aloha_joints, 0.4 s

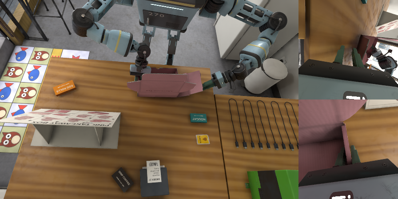R joints 120 26 -111 118 40 -78 91, 518 -86 28, 61 -1 -79, 18 -97 15, 17. L joints 100 82 -94 113 -46 34 -172, 453 291 36, 30 -75 -59, 9 -59 80, 25. Torso joints 357. Base. Camera 984 -17 889, -42 1 -91, -15 99 8
[1.737, 1.436, -1.647, 1.969, -0.799, 0.589, -3.009, 0.22, 2.098, 0.457, -1.944, 2.068, 0.707, -1.369, 1.590, 0.16, 0.357, 0.000, 0.000, 0.000]

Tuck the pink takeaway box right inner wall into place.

[1.738, 1.437, -1.646, 1.971, -0.800, 0.590, -3.007, 0.22, 2.089, 0.442, -1.953, 2.080, 0.657, -1.420, 1.628, 0.13, 0.356, 0.000, 0.000, 0.000]
